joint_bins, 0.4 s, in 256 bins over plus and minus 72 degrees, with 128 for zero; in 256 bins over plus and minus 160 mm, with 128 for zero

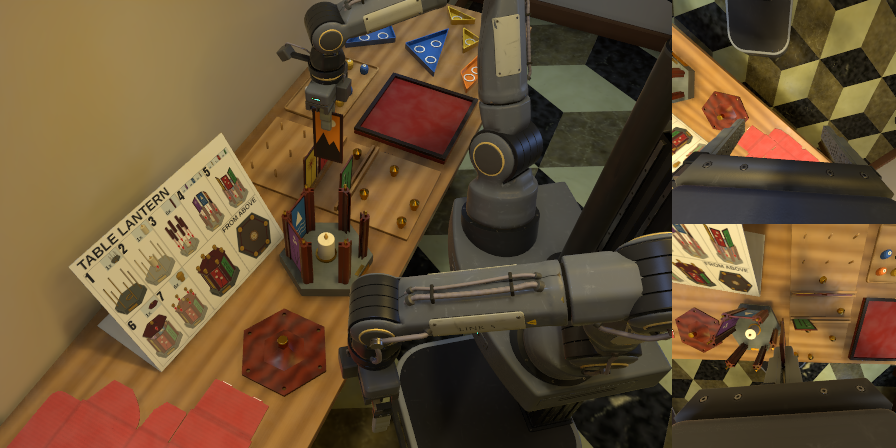R joints 57 8 52 99 -27 76 -147, 390 -345 1126, 0 0 -100, -52 -85 0, 3. L joints -10 15 -2 96 -20 73 15, 435 222 1124, 0 0 -100, 0 100 0, 110. Torso joints 576. Base. Camera 556 573 1987, -12 -60 -79, -98 20 0

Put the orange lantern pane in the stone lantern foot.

118 137 133 133 119 126 118 0 128 128 128 128 128 128 128 255 128 128 128 128
